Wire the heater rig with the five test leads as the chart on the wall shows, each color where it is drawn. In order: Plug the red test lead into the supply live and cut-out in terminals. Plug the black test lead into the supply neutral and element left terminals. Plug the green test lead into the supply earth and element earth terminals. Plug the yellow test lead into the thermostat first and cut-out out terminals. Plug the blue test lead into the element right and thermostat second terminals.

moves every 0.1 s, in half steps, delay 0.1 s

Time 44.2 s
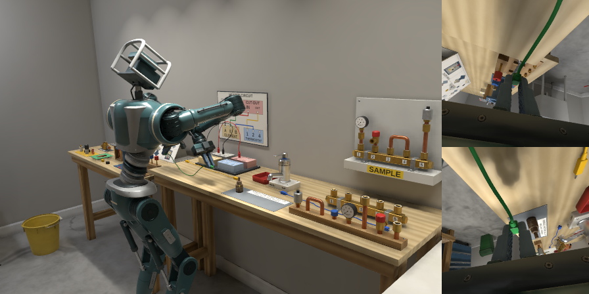C512 R480618690534582454585494552012e511539669 L410616773457579544437508423012e385542797

R507458543523524504500 L530460502498470477500
R509460548524524503500 L531460503498472477500
R509462550524524503500 L533462505498472475500
R509464553524524503500 L533464505498472475500e476478500
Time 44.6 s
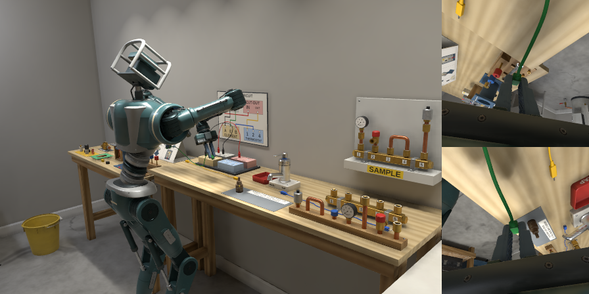C512 R481609700524590464593489535012e511534663 L417608774463587533458517411012e379538797

R510466556526522501500 L536468505498474475500
R513468559525522498500 L540468506501474474500
R514470563527520500500 L540472506501474474500
R513472567527520500500 L544472507501474472500
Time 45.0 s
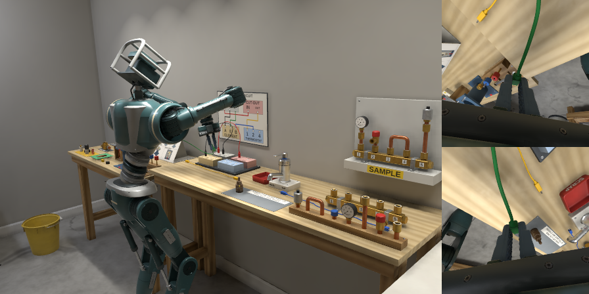C512 R484602713519596478597484516012e511531662 L425601775474593527480522405012e376534797

R515474568527520500500 L546476508502476470500
R516476573528518498500 L546478508502478470500
R518480577531516498500e498508511 L549480508502478470500
R517484581531514498500 L550482509502480470500
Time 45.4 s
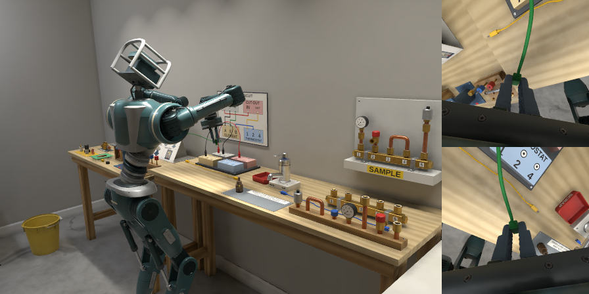C512 R487597729518598496598482499012e510531664 L435596777491596525503526403012e374533797

R519488582531512498500 L555486510502482467500
R519490585532510496500 L555490510503484466500
R519494588534508498500 L555496510503486466500e496502502
R522500588535506499500 L557500510502488464500e496504502
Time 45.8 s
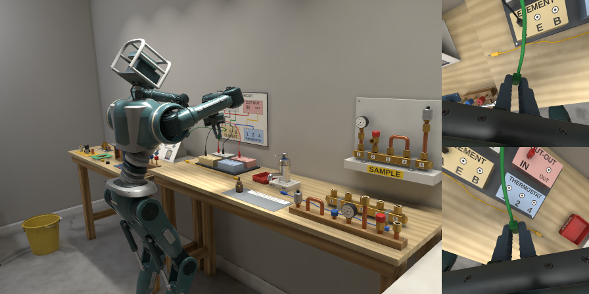C512 R491595747520596517598483486012e509534669 L447593779511595527521525405012e374534797

R522506588535504499500 L557504510500490463500
R522510588537502497500 L555508510500492463500
R520516586537500500500 L552514511500494463500
R520522581538496502500 L552520511499496462500
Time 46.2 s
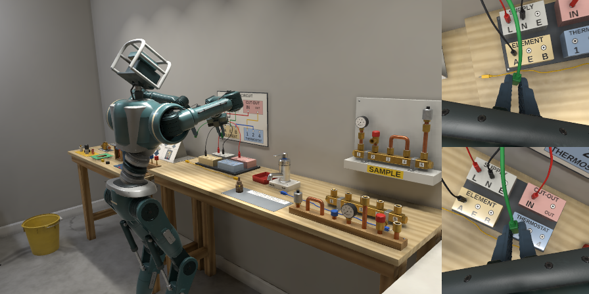C512 R495597766520589541597487480012e509540673 L459595781535589529533518407012e373538798

R521528576537494503500 L549526511497500461500
R519534572537492503500 L545532510496502462500
R518542568536492505500 L542540510495502464500
R517552565534492506500 L540550508493502465500
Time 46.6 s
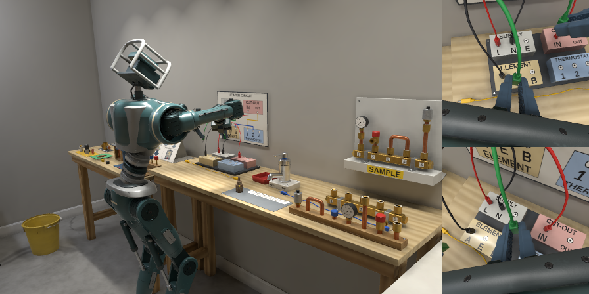C512 R499604782515575564598495482012e510551675 L469602784558577527536506407012e370547800

R517568560523494504500e488560526 L537566509494502476500e505548504
R514582551511496502500e477556536 L532580506496502489500e523544498
R508578533e478548528 L520576504
R504564514e484538521 L509560502
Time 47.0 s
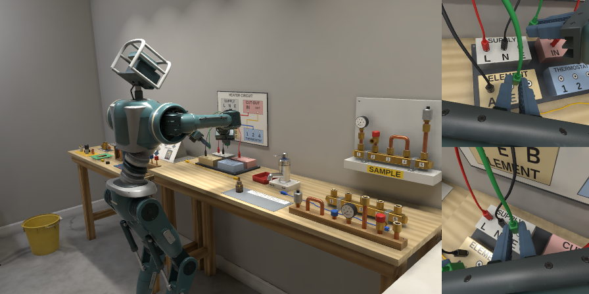C512 R502619793511568573599500485012e506563681 L476617786567571524535499406012e373557800

R502536504 L501532498
L498510499
hold
hold
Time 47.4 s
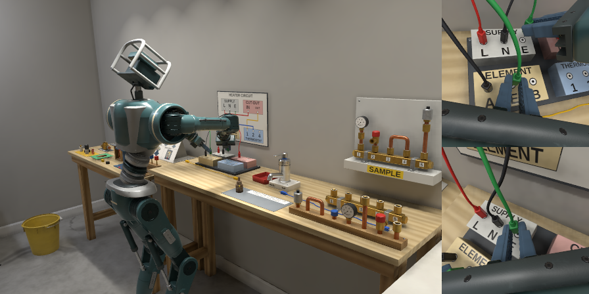C512 R502623793511568573599500485012e505565682 L476621785567571524535499406012e374560800

hold
hold
hold
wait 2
R500504497501500498500 L499504502501500498500
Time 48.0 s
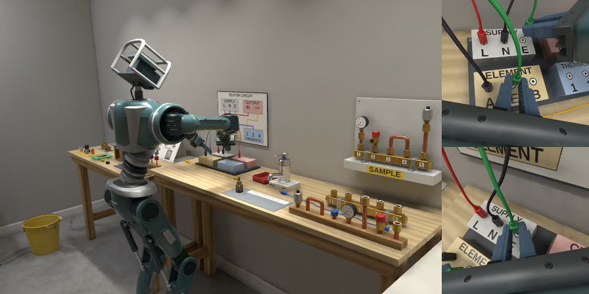C512 R502624793511568573599500485012e505565682 L476621785567571524535499406012e374560800

R498506496 L496506502503500497500
R498510499503500500500 L497508500
R499510502 L500508500
R500512503 L503510500
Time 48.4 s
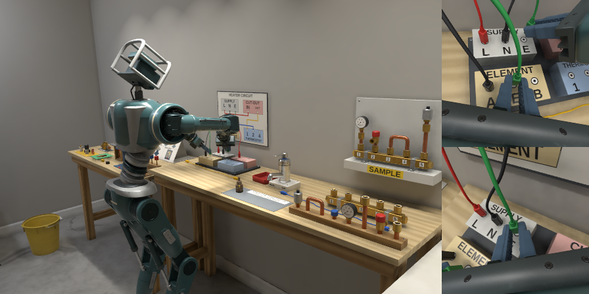C512 R502625793512567574599499485012e505567681 L475622786567569525536500407012e373561800

R497512503 L503512500
R499512502498500499500 L501512498
R501512498497500500500 L500512500
R500514497 L500516500500500503500
